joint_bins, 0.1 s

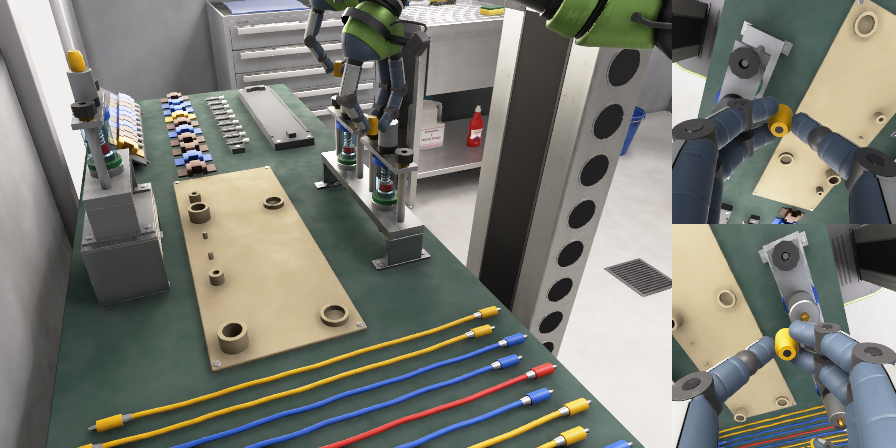R joints -46 -24 139 -35 -93 -127, 295 -89 260, 1 0 -100, -96 28 -1, 9, tips 0 -14 145, 12 12 147, -12 12 147. L joints -38 -24 134 -32 -85 -129, 321 109 230, 0 0 -100, 95 31 0, 8, tips 0 13 145, 12 -13 147, -12 -12 147. Torso joints 813. Base. Camera 605 718 478, -30 -79 -53, -93 36 -2

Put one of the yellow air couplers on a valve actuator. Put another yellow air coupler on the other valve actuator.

125 126 126 127 130 132 0 128 128 128 128 128 128 128 128 128 116 129 132 125 118 132 0 128 128 128 128 128 128 128 128 128 128 128 128 128
